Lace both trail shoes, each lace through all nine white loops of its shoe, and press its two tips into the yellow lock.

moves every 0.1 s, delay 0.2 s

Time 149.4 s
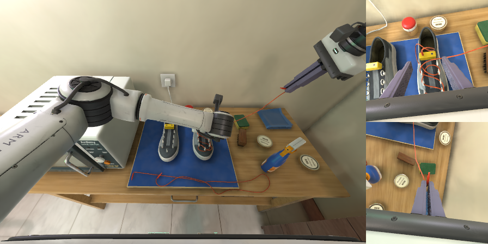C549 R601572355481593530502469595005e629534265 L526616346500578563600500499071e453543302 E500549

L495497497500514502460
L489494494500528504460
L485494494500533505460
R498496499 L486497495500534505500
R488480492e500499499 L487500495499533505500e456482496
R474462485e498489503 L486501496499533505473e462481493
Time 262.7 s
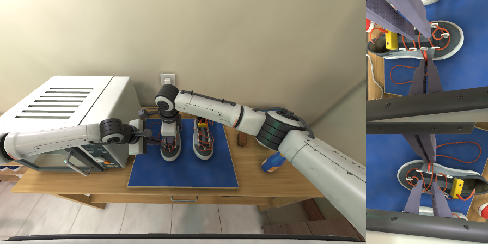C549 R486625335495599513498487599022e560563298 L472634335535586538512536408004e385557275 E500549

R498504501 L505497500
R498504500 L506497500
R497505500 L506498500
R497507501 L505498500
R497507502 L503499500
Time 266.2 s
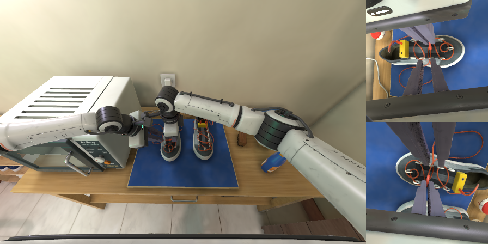C549 R492627335502599513496487599005e560562299 L477624336540585534515530406017e385553277 E500549

R500494506490500524500 L508495507495500519500
R500495510490500521500 L508494506495500522500
R499496512489500516500 L506494506494500521500
R499497512489500515500 L506494507494500519500
R499498509493500512500 L507498506496500513495
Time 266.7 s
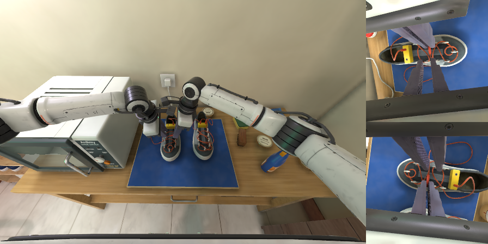C549 R492624340468594495497504600005e573566296 L481620340509597524506524403017e406547294 E500549

R500499504 L508504503499500506500
L505507502
L502506501
R500500501 L502503501
R500500501499500500500 L502501500500500500487
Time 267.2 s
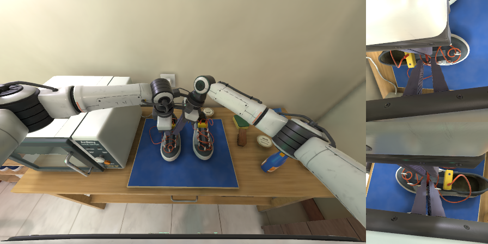C549 R492623342458590490497510599005e573567296 L484622342497598521503521402012e417546299 E500549

R500500500
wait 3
R499500499500500500510
R499500499500500500508
L500500501
R500500500
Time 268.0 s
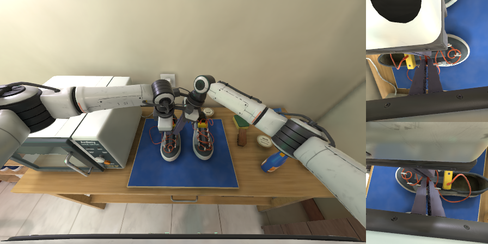C549 R492623342458590489497511599005e573567296 L484622342497598521503521402004e418546299 E500549

hold
hold
R505497500
R512492501
R515495502501500504509 L499502500500500502500
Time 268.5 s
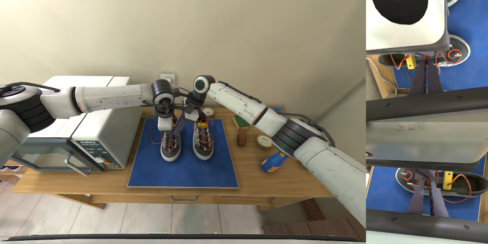C549 R492623342458590489497511599013e573567296 L484622342497598521503521402004e418546299 E500549

R512504501503500510500 L498506500500500507500
R509512500504501514500 L498511500499500512500
R508513500504501515500 L498513500499500514500
R508512500505501515500 L498510500500500511500
R508512500505501515500 L498504500501500506500
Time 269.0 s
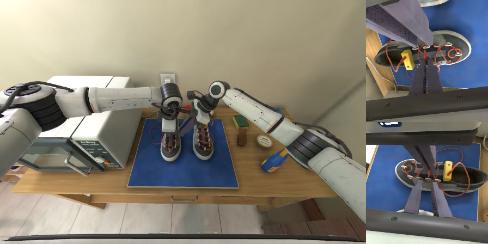C549 R499625342442581494496505600022e586575288 L483626342482596520500520402004e427546301 E500549

R506509500504501512500 L499501499
R503504500
hold
hold
hold
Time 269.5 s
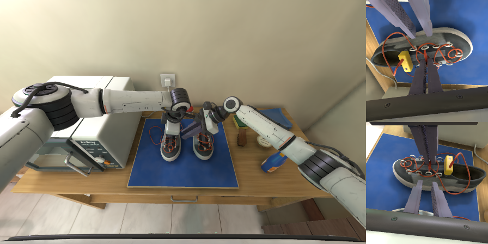C549 R502628342429571499497498600022e592581281 L483627342477595521499521402004e430547302 E500549

Re503493504
Re508485507
Re509482508
R500500500e508481509
Re507480509
Re506481508
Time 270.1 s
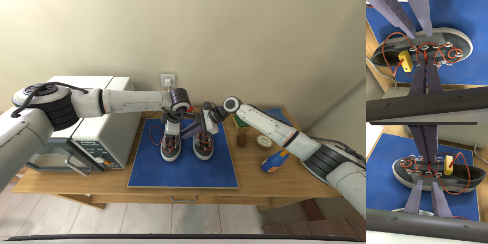C549 R502629342429571499497498600022e595574284 L483628342477595520499521402004e430547302 E500549

Re505481508
Re503482508
hold
hold
R500500500500500500491
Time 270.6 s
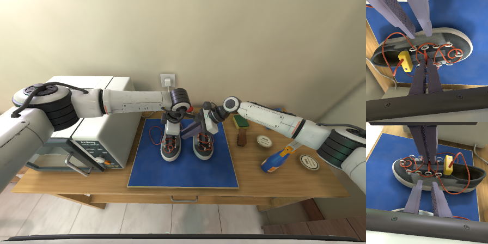C549 R502629342429571499497498600022e598565288 L483628342477595520499521402004e430547302 E500549

R498501500 L502501500
R496502499 L504503500
R495502500 L506503500
R495502500 L506503500
R495502500 L506502500
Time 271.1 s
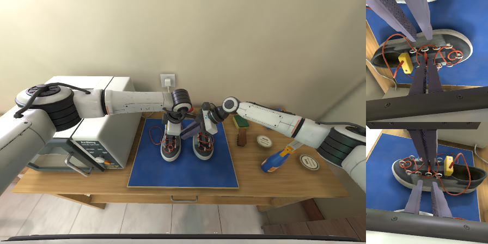C549 R501629342429571499497498600013e597565288 L484628342477595520499521402004e431547302 E500549

R496503500 L506502500
R496503500 L506502500
R495503500 L506501500
R495503500
R495503499
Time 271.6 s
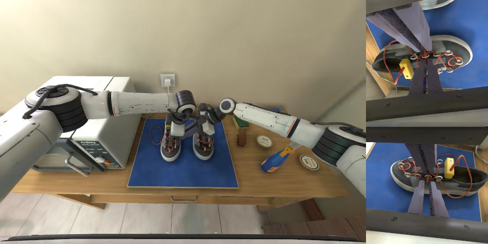C549 R498631342429571499497498600013e595566289 L488630342477595520499521402004e434548302 E500549

R495503499
R495503500
R497502500
R499501500
R500500500500500500487
